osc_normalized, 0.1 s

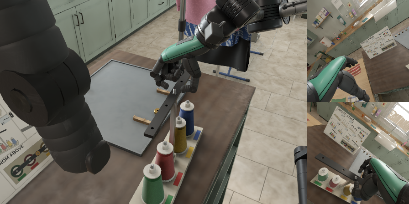R 440 67 262, -2 12 -99, 100 -5 -3, 15, tips 17 26 107, 17 68 108, 6 43 74, -10 40 66, -22 39 59. L 416 503 564, 1 1 -100, -100 0 -1, 96, tips 15 12 123, 21 -106 124, 4 -106 125, -13 -107 122, -28 -104 102. Base. Camera 316 548 621, 27 -74 -62, -94 -34 -1

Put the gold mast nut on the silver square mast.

[-0.001, -0.001, 0.100, 0.000, 0.000, 0.000, 0.68, 0.000, 0.000, 0.000, 0.000, 0.000, 0.000, 0.000, 0.000, 0.000, 0.000, 0.000, 0.000, 0.000, 0.000, 0.000, 0.000, 0.000, 0.000, 0.000, 0.000, 0.000, -1.00, 0.000, 0.000, 0.000, 0.000, 0.000, 0.000, 0.000, 0.000, 0.000, 0.000, 0.000, 0.000, 0.000, 0.000, 0.000, 0.000, 0.000, 0.000]
